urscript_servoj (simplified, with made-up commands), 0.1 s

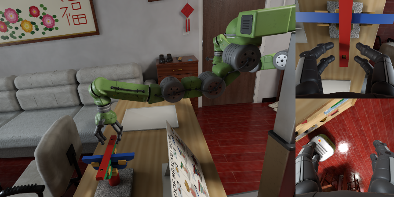R joints -22 61 1 58 109 163 165, 636 41 249, 1 4 -100, 82 -58 -2, 126, tips 18 -74 147, 18 74 147, -18 74 147, -18 -74 147. L joints 90 51 29 27 127 133 -57, 68 811 211, -7 2 -100, 13 99 1, 50, tips 18 33 147, 18 -33 147, -18 -33 146, -18 33 147. Torso joints 708. Base. Camera -649 646 705, 91 -4 -40, -10 -99 -12
right: servoj([-0.3868, 1.0567, 0.0187, 1.0077, 1.9010, 2.8450, 2.8846])
right: rq_move(0)
right: set_thumb([0.018, -0.074, 0.147])
right: set_index([0.018, 0.074, 0.147])
right: set_middle([-0.018, 0.074, 0.147])
right: set_ring([-0.018, -0.074, 0.147])
left: servoj([1.5671, 0.8855, 0.5027, 0.4681, 2.2219, 2.3195, -0.9935])
left: rq_move(155)
left: set_thumb([0.018, 0.033, 0.147])
left: set_index([0.018, -0.033, 0.147])
left: set_middle([-0.018, -0.033, 0.146])
left: set_ring([-0.018, 0.033, 0.147])
set_torso([0.708])
set_base([0.000, 0.000, 0.0000])

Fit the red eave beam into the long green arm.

right: servoj([-0.3845, 1.0559, 0.0194, 1.0081, 1.9017, 2.8457, 2.8823])
left: servoj([1.5367, 0.5988, 0.8274, 0.6180, 2.0858, 2.4104, -1.0948])
left: rq_move(154)
left: set_thumb([0.019, 0.032, 0.147])
set_base([0.000, 0.000, -0.0003])
